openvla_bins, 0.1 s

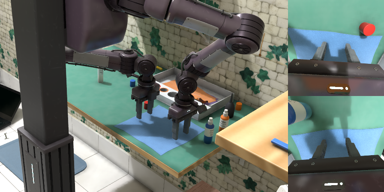R 135 136 1496, -5 88 48, -71 30 -63, 50. L 2 68 1613, -5 88 48, 71 -30 63, 49. Base. Camera 852, 5 -88 -48

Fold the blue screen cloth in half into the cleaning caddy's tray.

127 131 130 128 128 128 116 128 131 129 128 128 128 114 128 128 128
